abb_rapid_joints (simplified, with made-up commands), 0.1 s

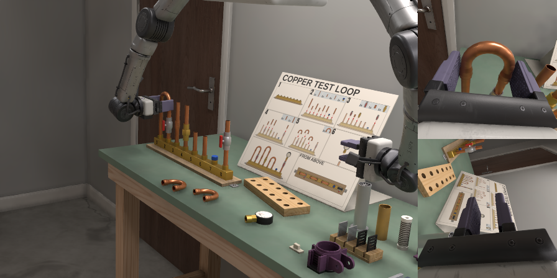R joints -30 52 -34 94 146 -67 -55, 104 -245 233, 0 100 -1, 0 1 100, 27. L joints -12 52 -90 37 -87 -104 16, 98 628 185, 100 -1 5, -1 -100 0, 78. Torso joints 725. Base. Camera -902 -1077 586, 56 79 -26, 82 -57 5
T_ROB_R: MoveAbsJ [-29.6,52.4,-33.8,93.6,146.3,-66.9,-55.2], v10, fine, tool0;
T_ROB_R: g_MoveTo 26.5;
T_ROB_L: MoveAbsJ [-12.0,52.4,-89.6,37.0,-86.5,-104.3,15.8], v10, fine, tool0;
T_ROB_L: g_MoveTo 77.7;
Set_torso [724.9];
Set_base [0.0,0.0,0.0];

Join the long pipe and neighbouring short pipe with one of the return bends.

T_ROB_L: MoveAbsJ [-11.9,49.8,-89.3,32.3,-86.2,-103.8,18.0], v200, fine, tool0;
T_ROB_L: g_MoveTo 67.7;
Set_base [0.1,-0.1,0.0];
